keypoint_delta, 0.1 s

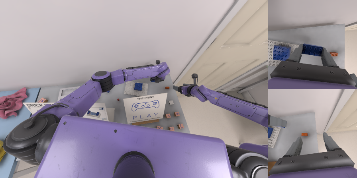R 342 622 323, -12 79 61, 98 0 19, 72. L 173 645 398, 5 96 27, 99 0 -16, 62. Base. Head 8 64. Camera 728, 0 90 44, 100 0 0

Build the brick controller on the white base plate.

R500500500 L483499498477500516495500484 B500500500
